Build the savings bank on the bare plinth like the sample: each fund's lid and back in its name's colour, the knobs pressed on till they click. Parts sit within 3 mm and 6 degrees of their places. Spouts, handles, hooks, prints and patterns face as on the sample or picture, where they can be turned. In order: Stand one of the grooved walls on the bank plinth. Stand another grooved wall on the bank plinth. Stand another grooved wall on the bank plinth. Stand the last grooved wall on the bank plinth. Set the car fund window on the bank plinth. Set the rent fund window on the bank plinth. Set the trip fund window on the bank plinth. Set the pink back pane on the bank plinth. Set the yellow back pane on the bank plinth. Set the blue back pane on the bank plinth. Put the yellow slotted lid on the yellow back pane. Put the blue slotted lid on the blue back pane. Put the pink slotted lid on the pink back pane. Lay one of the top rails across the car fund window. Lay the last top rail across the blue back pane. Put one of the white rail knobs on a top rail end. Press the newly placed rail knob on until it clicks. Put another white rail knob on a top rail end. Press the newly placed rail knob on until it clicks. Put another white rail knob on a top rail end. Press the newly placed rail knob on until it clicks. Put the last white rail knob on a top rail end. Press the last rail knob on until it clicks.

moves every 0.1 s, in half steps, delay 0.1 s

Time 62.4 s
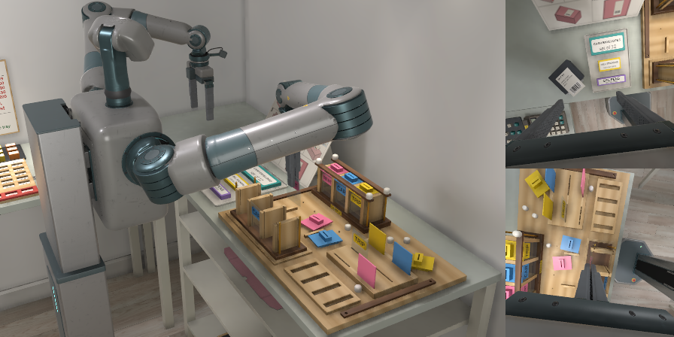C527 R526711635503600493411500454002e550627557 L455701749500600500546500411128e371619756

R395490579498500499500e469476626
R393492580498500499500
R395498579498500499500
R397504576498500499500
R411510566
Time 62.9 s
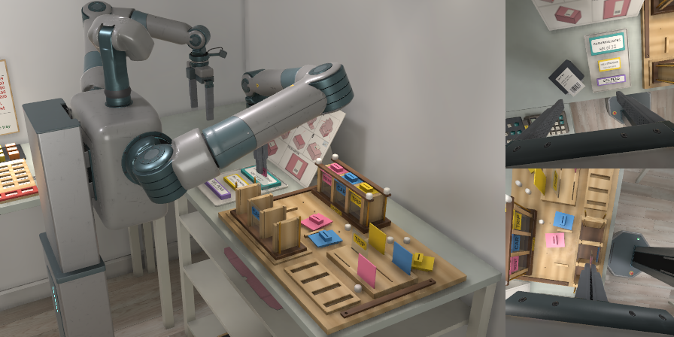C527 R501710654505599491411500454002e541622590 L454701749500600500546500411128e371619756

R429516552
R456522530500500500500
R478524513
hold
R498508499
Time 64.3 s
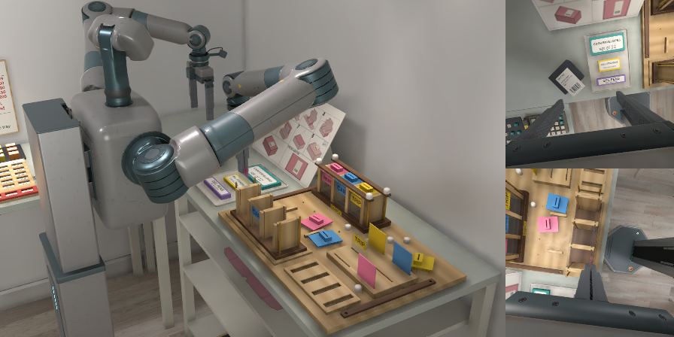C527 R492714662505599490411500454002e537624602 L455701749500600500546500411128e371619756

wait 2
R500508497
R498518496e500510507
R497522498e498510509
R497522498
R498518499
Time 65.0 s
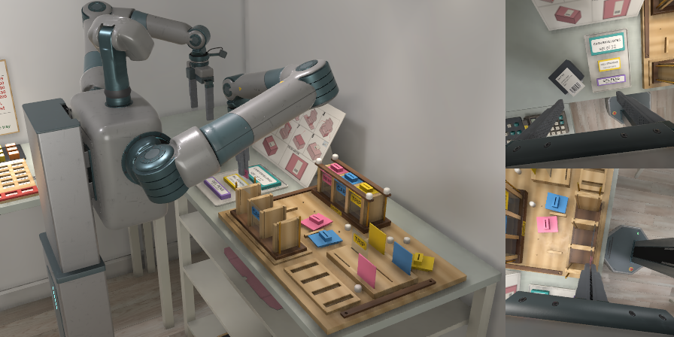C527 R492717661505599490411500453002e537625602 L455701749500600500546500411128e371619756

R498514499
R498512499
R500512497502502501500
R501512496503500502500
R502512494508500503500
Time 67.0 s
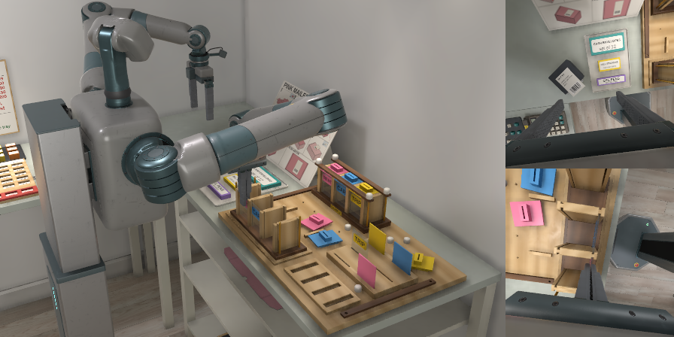C527 R493742660500600500411500454002e543642599 L454701749500600500546500411128e371619755

hold
hold
hold
R497490498500500500504
R498480496
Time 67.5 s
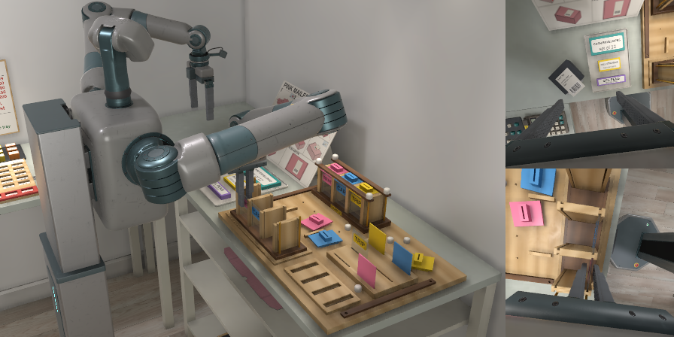C527 R493742660500600500411500454020e543643599 L455701749500600500546500411128e371619755

R500460497
R500440497
R506430495
R514436488
R536452475
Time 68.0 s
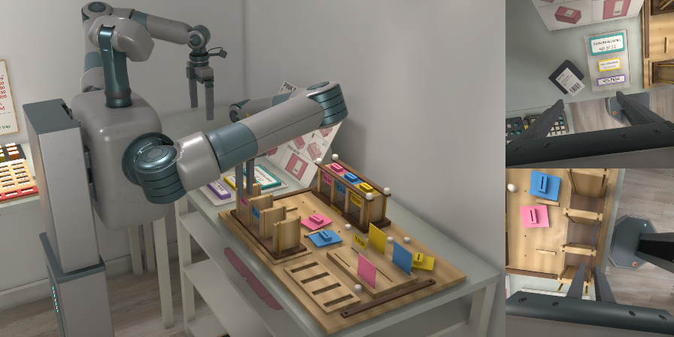C527 R493732660500600500411500454020e543637598 L455701749500600500546500411128e371619755

R565468456
R593482442
R608492431e536502390
R615500426e532504387
R617504425
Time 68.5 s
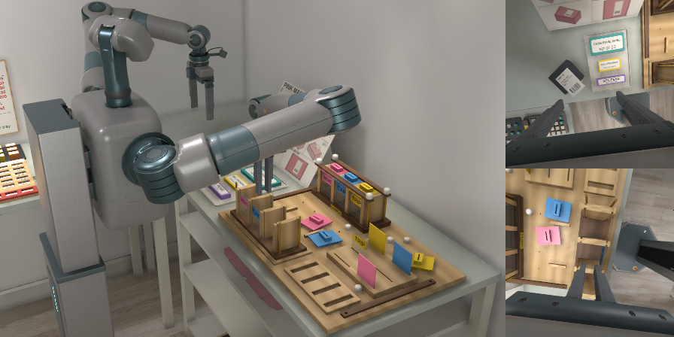C527 R509727650499600500411499454020e548634581 L455701749500600500546500411128e371619756

R616508427
R617510425
R617512425
R617512425e507520406
R617514425e503518412
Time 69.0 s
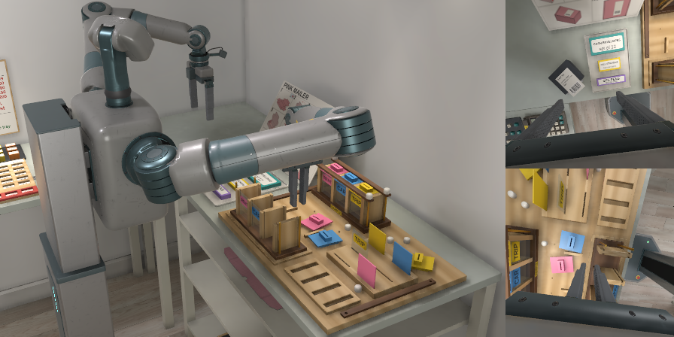C527 R534729635499600500411499454020e553637557 L455701749500600500546500411128e371619756

R616514427e500518423
R616516427e499524424
R616516427500500497500e497524433
R612516429e496520442
R603516434
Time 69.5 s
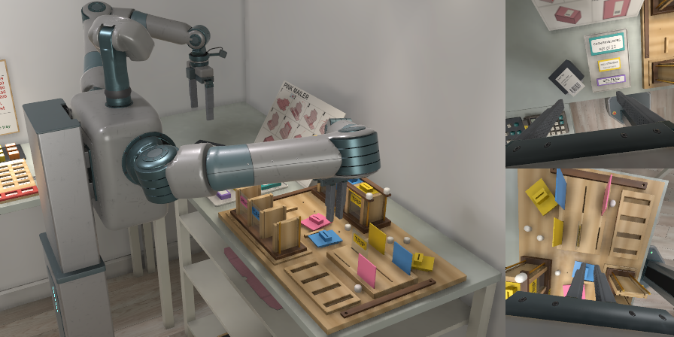C527 R559733620499600500411499454020e553642539 L455701749500600500546500411128e371619756

R585512446
R561508458
R536504475
hold
hold
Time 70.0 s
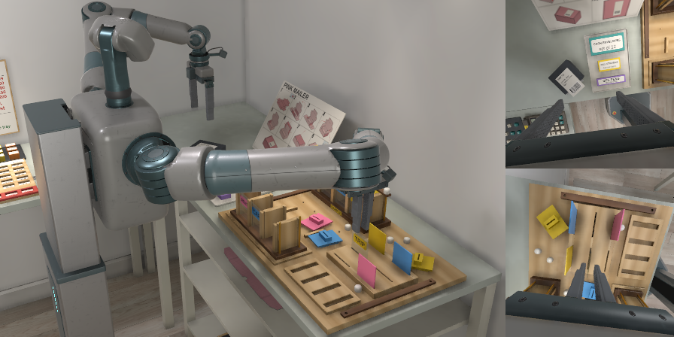C527 R574735610500600500411500454020e552645531 L455701749500600500546500411128e371619756

hold
R498498499
hold
R498498499
R497498500
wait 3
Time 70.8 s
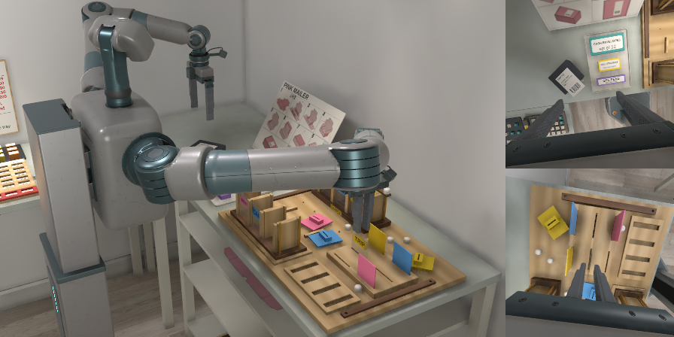C527 R575735610500600500411500454020e552645531 L455701749500600500546500411128e371619756

hold
R498510499
R498522499
R498542499
R500554497
R500552497
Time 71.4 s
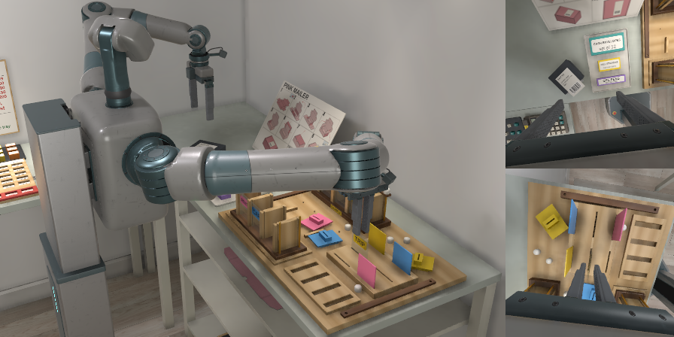C527 R574738610500600500411500454020e552647532 L455701749500600500546500411128e371619756

R500540497
R498520499
hold
hold
R498498499502500501480
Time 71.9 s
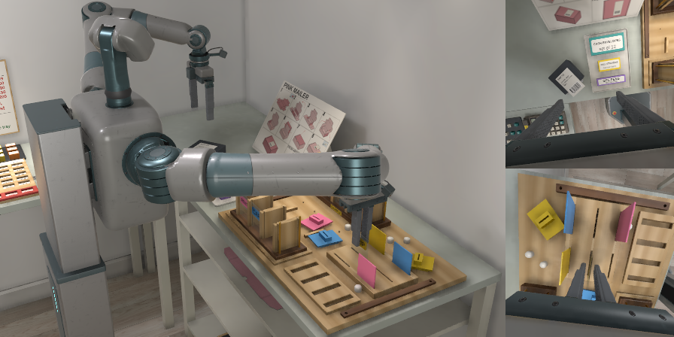C527 R575746610500600500411500454020e553651532 L455701749500600500546500411128e371619756

hold
hold
hold
hold
R500488497
R500474497
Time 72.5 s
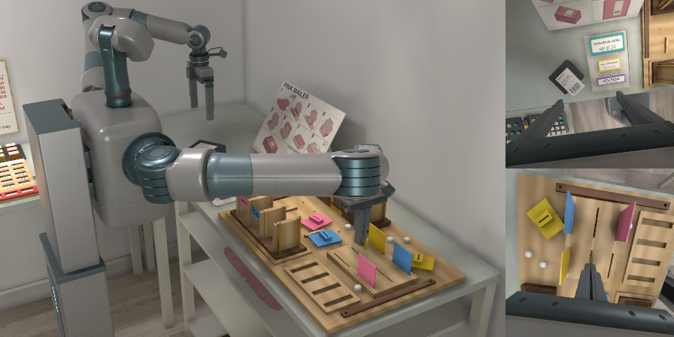C527 R575746610499600500411500454002e553651532 L455701749500600500546500411128e371619756

R500448497e497470500
R496428499
R483404503498500499500
R465390507
R439388512497500498500
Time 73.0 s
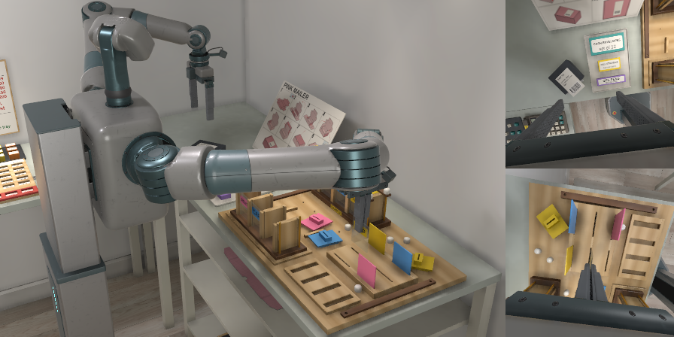C527 R573733611500600500411500454002e552645531 L455701749500600500546500411128e371619756

R414398519497500498500
R393418523494500498500e491440523
R381434526e491442536
R373450528493500500500
R369462530493500500500
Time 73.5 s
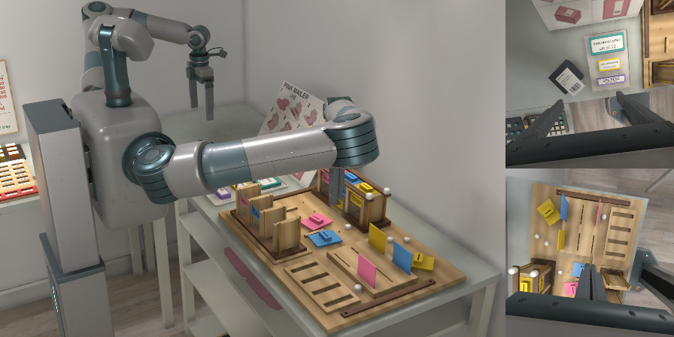C527 R554714615502600497411501454002e550632533 L455701749500600500546500411128e371619756

R366474530494500498500
R364482529494500498500
R364490529494500498500e493462587
R367498529e490466594
R384508526496500499500e491472590
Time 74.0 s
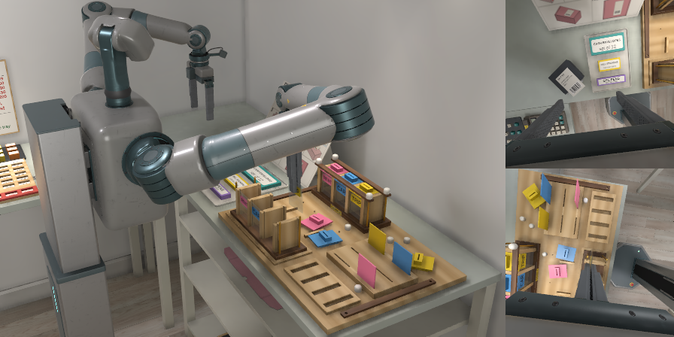C527 R526710622505600492411501454002e548623547 L455701749500600500546500411128e371619756

R409516519
R442522512497500500500
R469524505
R488518499
hold
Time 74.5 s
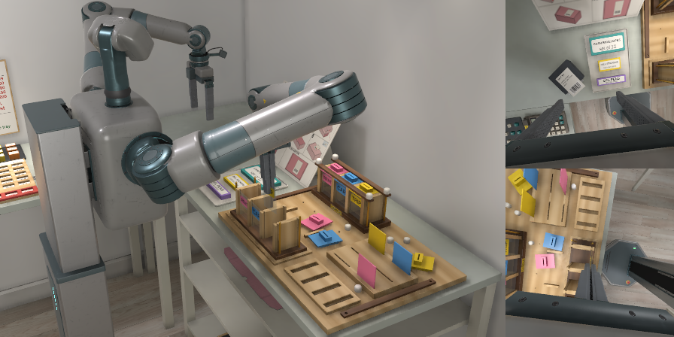C527 R510714626505599490411500454002e547620562 L455701749500600500546500411128e371619756

hold
hold
R498508499
R498516499502500501500
R500522497
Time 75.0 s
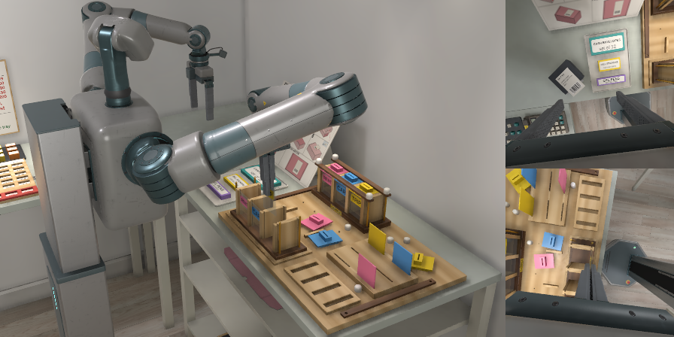C527 R510715626505599490411500454002e547621563 L454701749500600500546500411128e371619756

R500522497
R498518499
R497516498
R497512498
R500512497
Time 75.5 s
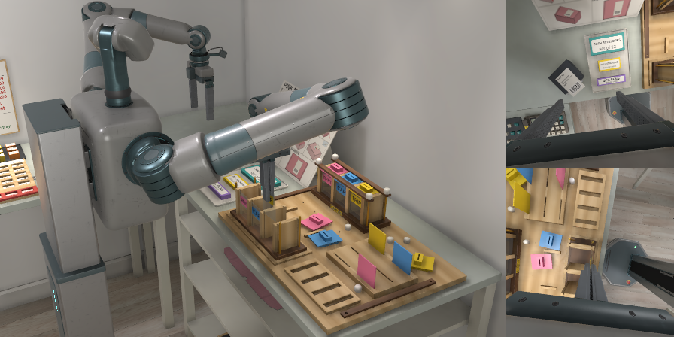C527 R510719626504599491411499454002e548624564 L455701749500600500546500411128e371619756

R501512496504500501500
R500514493508500503500
R502518491511500506500
R502522491512500507500
R502526491512500507500
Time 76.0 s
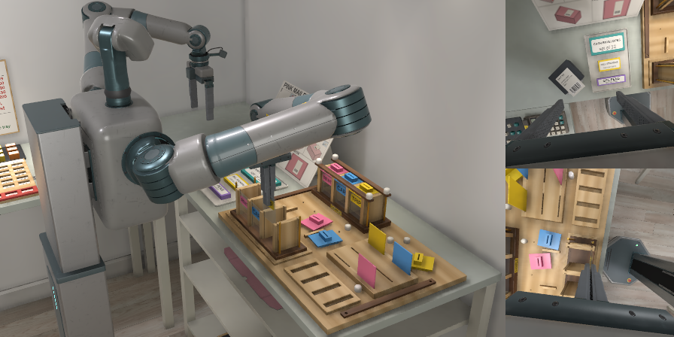C527 R510723626502600495411500454002e550627561 L455701749500600500546500411128e371619756

R500530493511500506500e510528470
R499546494
R500562497
R500570497
R500568497
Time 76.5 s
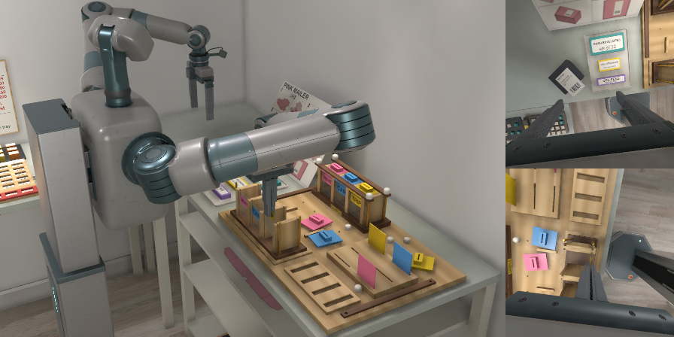C527 R511732625500600500411500454002e552634556 L454701749500600500546500411128e371619756

R498552496
R498536496
R498518496
hold
hold
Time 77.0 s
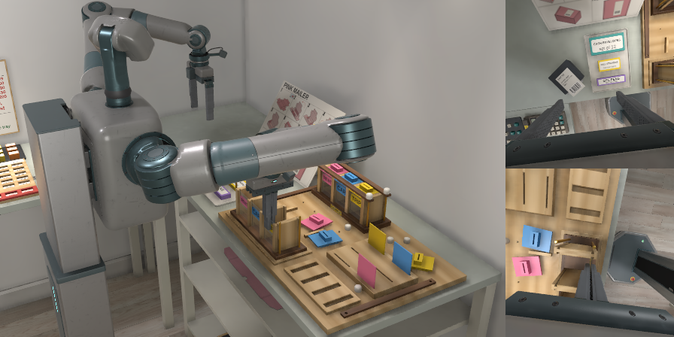C527 R511742625500600500411500454002e554642558 L455701749500600500546500411128e371619756

R498500499
hold
hold
R500500497502500501514
hold
hold
